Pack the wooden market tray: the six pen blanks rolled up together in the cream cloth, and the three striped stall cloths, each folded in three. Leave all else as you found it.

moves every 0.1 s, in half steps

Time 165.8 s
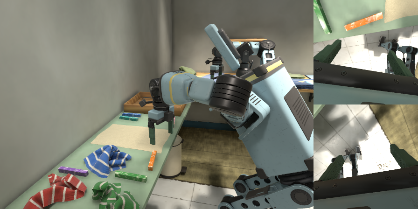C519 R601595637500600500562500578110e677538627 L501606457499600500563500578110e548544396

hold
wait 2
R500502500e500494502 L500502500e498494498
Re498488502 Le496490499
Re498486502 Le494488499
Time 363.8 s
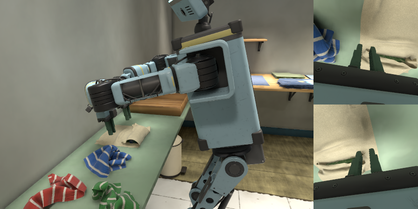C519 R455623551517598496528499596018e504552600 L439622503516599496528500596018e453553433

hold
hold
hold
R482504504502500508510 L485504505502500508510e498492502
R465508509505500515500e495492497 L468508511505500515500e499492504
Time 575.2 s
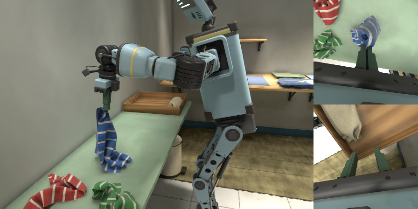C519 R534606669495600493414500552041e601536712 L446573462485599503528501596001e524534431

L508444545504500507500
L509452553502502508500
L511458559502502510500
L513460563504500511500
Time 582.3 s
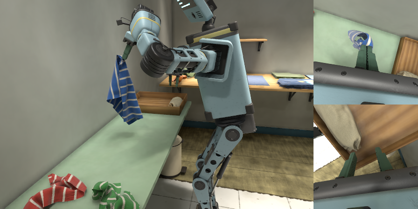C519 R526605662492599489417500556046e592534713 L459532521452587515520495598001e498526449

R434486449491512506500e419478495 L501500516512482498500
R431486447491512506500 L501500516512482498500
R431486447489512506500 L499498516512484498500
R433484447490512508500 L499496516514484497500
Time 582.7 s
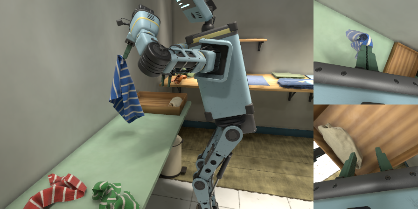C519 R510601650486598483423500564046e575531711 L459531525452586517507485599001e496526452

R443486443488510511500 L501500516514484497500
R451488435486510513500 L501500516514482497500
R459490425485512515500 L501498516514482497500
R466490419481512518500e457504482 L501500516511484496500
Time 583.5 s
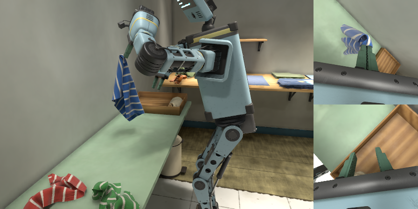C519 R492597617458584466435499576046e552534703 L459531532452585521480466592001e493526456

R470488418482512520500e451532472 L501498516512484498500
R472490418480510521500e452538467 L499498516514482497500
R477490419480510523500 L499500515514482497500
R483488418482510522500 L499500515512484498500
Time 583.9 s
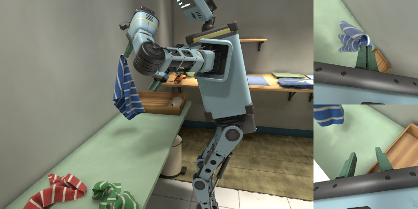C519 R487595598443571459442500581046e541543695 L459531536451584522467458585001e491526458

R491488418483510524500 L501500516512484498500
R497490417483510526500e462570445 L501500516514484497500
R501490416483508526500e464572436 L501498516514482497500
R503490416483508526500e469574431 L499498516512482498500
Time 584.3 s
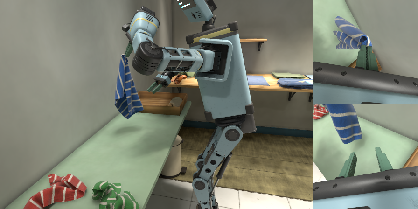C519 R486592580428553455447500585046e532558683 L459531539450583524456452575001e490525460

R503490418483508524500e474576424 L499500516511484496500
R502488422485508524500e479568423 L499498516514484497500e497494507
R501490438488508519500e486552435 L501498512510486498500
R503492456491506514500e492534455 L502498508506492499500
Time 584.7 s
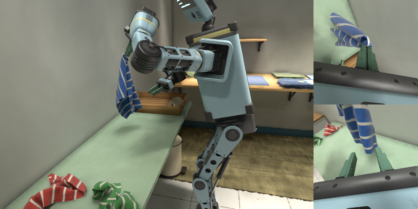C519 R486590564419537455452501588046e527572667 L459531542449582525447447566001e488524462

R502498479495502507500 L501502504504496499500
hold
hold
hold
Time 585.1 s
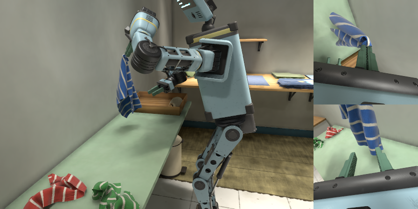C519 R486590562418534455452501588046e527574664 L459531543449582525446446565001e488525462

hold
hold
hold
hold
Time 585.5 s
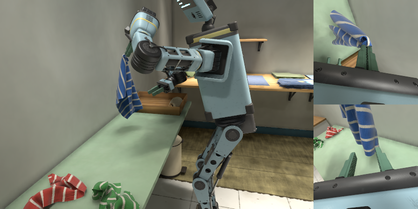C519 R486590562418534455452501588046e527574664 L459531542449582525446446565001e488525462

hold
hold
hold
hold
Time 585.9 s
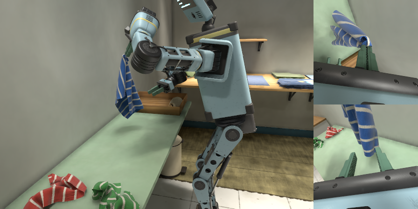C519 R486590562418534455452501588046e527574664 L459531542449582525446446565001e488525462

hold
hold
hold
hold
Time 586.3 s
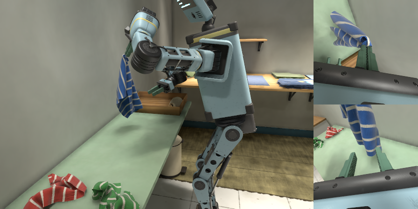C519 R486590562418535455452501588046e527574664 L459531542449582525446446565001e488525462

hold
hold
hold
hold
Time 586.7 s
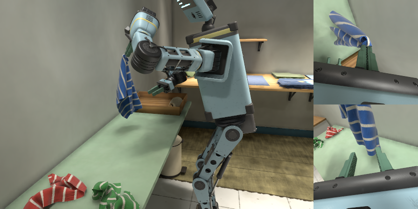C519 R486590562418535455452501588046e527574664 L459531542449582525446446565001e488525462

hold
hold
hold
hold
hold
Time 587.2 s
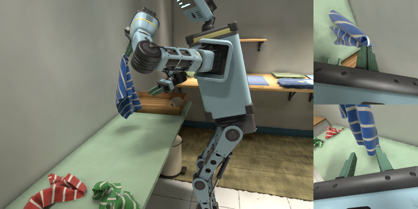C519 R486590562418535455452501588046e527574664 L459531542449582525446446565001e488525462

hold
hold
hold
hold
L498500500497508503500
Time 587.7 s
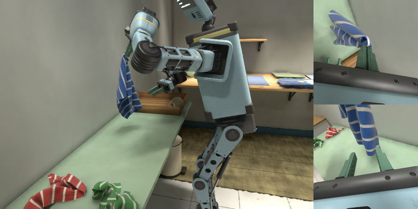C519 R486590562418535455452501588046e527574664 L459531542449582525446446565001e488525462

L498498498493516506500
L498498498490522508500
L498500498488528511500
L496500499486530513500
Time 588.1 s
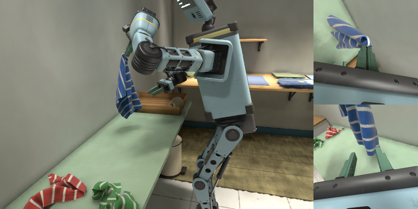C519 R486590562418535455452501588046e527574664 L458531542448581528461449576001e489525461

L495500497486532513500
L497500497486532513500
L497500497486532511500
L498500498486532511500
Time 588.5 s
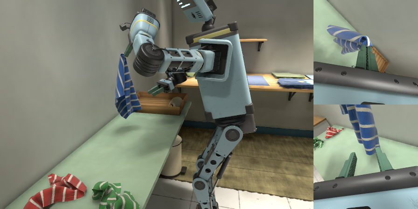C519 R486590562418535455452501588046e527574664 L458531542448579532486455588001e491527458

L496500499486530513500
L496500499486530513500
L497500497486532511500
L497500497486532511500
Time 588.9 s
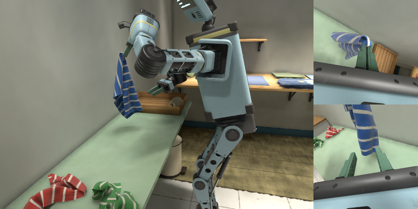C519 R486590562418535455452501588046e527574664 L457531541448578536512465593001e492528456

L497500497488530513500
L498500498486530513500
L498500498486532511500
L498500498486532511500e508500490
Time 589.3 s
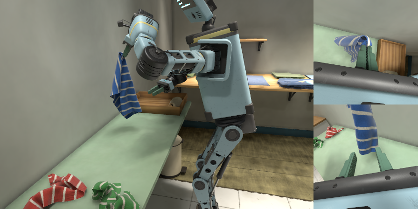C519 R486590562418534455452501588046e527574664 L456531541450577540537477590001e494529454

L497500497486532513500
L499500496486532513500
L498500498486530513500
L498500498486530513500
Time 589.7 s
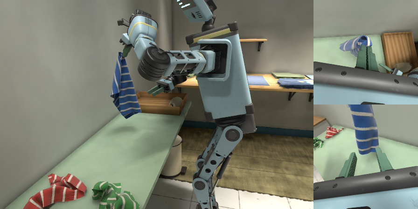C519 R486590562418534455452501588046e527574664 L456531540453576544559491580001e495530452

L497500497486532511500
L497500497489530515500
L498500500490530519500
L500502502492530518500
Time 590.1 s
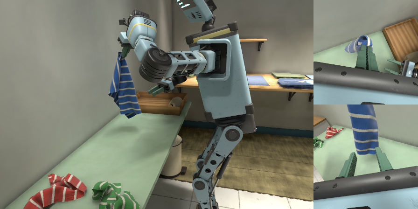C519 R486590562418535455452501588046e527574664 L455531540455575548577506564001e497531451

L500502500492528518500
L498500500492528520500
L498500500492530520500
L498500500492530520500
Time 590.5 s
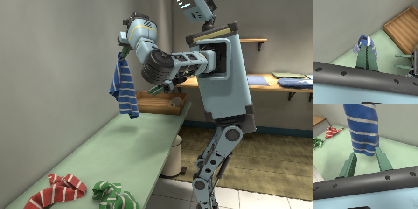C519 R486590562418535455452501588046e527574664 L455531540455572553587521545001e499533448

L498500500492530520500
L500502500492530520500e516500486
L500502500492528520500
L500500500494528518500
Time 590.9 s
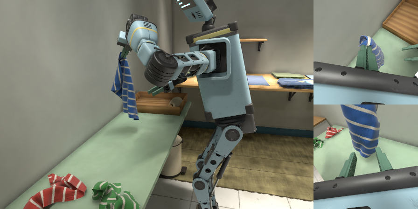C519 R486590562418534455452501588046e527574664 L455531540456568559590538523001e502533446

L500502502494530518500
L498502500492530520500
L498500500492530520500
L500500500492530520500
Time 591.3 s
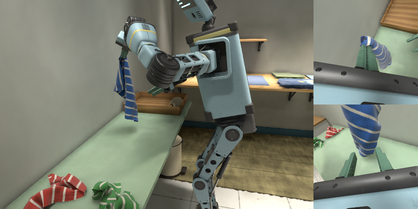C519 R486590562418535455452501588046e527574664 L454531540461566564586551500001e503535444

L502502500492528520500
L500502500492528520500
L500502500492530520500
L500502500492530520500
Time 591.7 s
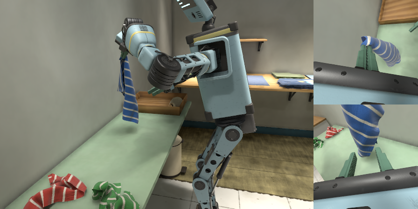C519 R486590562418535455452501588046e527574664 L455532540465564568574563478001e504536444

L500500500492528520500
L500500502494528522500
L501502504497526523500
L501502504499526525500
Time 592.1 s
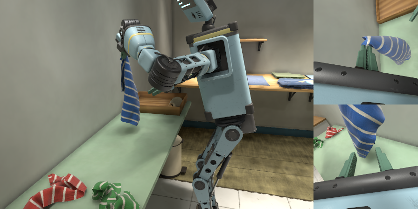C519 R486590562418535455452501588046e527574664 L455532540470562572556573461001e505537443

L501500504499526525500
L500500502499526525500
L503502503500526527500
L503500503500526527500
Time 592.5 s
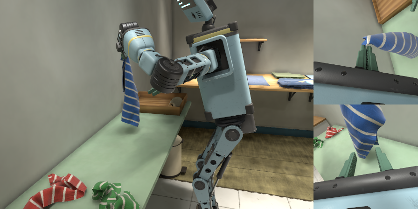C519 R486590562418535455452501588046e527574664 L455532541473557578532581452001e507539442

L503500503497526525500e503500497
L501500504497526525500
L501500504499526525500
L501502504499526525500
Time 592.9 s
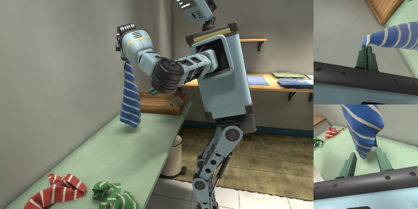C519 R486590562418534455452501588046e527574664 L455532542478553582505584446001e507539442

L503502503499526525500
L503502503499526525500
L503500503499526525500
L503502503497526525500
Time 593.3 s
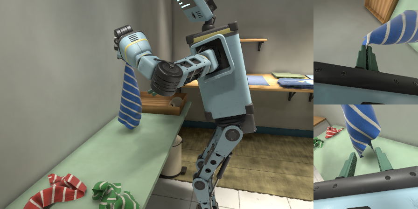C519 R486590562418535455452501588046e527574664 L456533543485550585479582447001e506542443

L502502502497526525500
L502502502499526525500
L503502503499526525500
L502500502498520521500
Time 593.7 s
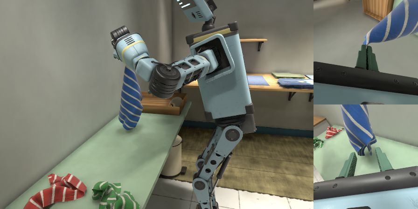C519 R486590562418535455452501588046e527574664 L456533543492550587453575453001e504544444

L500500500499514513500
L500502502499508506500
hold
L500500500
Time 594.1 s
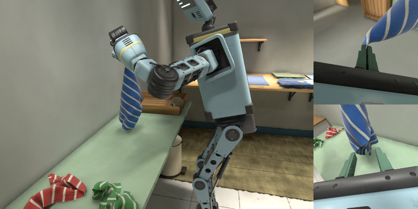C519 R486590562418535455452501588046e527574664 L456533543495550587445571456001e503545445

hold
hold
hold
hold
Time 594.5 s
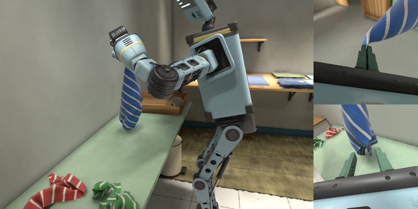C519 R486590562418535455452501588046e527574664 L456533543495550587445571456001e503545445

hold
hold
hold
hold
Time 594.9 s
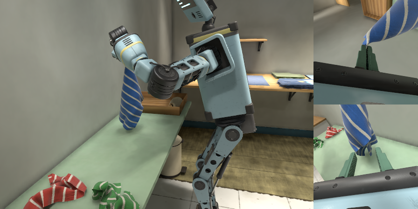C519 R486590562418535455452501588046e527574664 L456533543495550587445571456001e503545445

hold
hold
hold
hold
